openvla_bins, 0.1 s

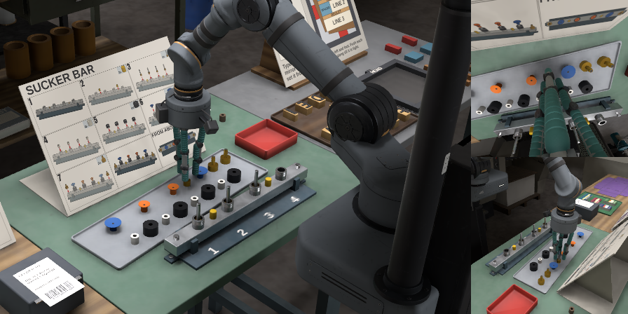R -113 32 1828, -5 85 53, 16 -52 84, 25. Camera 1046, 5 -85 -53

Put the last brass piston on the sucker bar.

128 128 128 128 128 128 0
